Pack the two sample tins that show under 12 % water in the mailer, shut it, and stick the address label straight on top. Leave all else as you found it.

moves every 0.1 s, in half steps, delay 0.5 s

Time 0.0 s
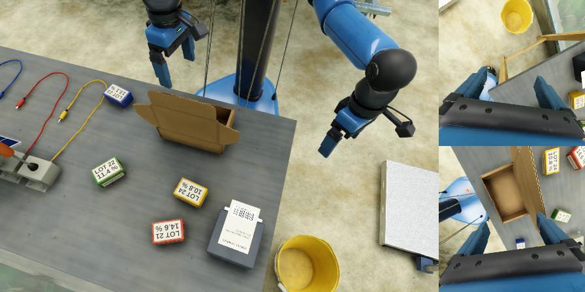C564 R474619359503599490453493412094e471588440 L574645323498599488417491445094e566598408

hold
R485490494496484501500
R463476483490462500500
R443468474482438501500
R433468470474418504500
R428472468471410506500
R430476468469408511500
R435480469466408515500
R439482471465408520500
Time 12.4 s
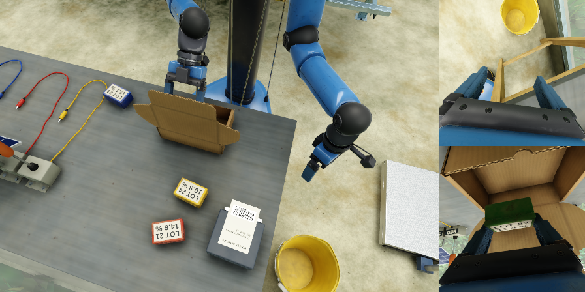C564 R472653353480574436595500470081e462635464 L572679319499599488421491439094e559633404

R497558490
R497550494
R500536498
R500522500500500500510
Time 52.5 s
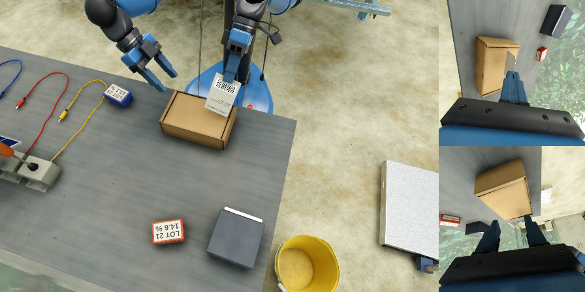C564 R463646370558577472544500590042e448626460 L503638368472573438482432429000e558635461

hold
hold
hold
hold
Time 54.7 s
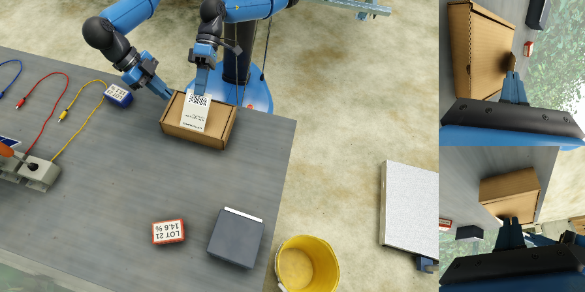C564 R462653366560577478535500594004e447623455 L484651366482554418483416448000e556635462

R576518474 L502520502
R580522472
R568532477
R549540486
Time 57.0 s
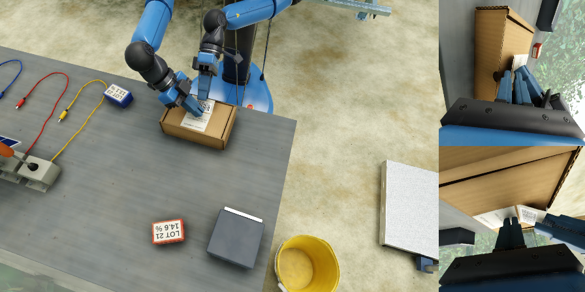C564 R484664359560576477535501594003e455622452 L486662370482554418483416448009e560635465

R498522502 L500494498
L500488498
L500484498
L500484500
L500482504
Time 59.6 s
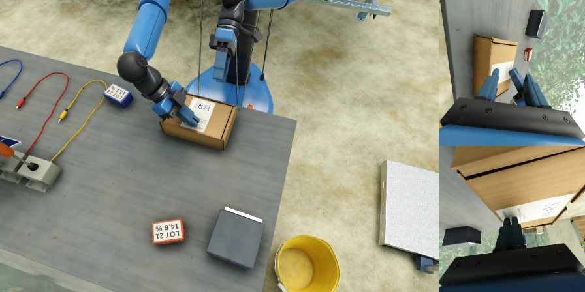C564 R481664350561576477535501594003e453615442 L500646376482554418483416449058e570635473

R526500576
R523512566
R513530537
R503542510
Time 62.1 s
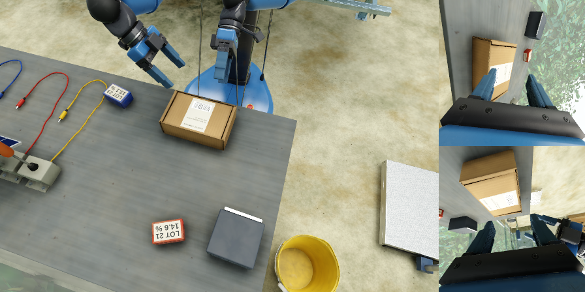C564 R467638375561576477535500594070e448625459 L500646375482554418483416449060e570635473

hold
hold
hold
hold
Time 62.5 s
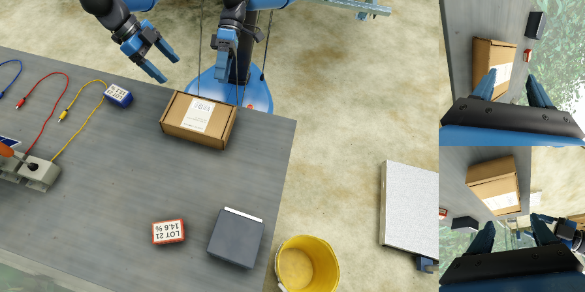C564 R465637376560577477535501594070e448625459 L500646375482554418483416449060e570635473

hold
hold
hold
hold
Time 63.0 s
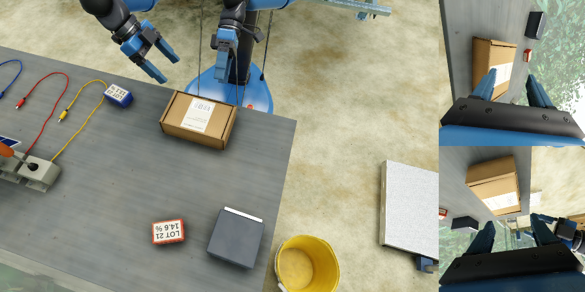C564 R465637376560577477535501594070e448625459 L500646375482554418483416449060e570635473

hold
hold
hold
hold
hold
hold
hold
hold
L500500500
done
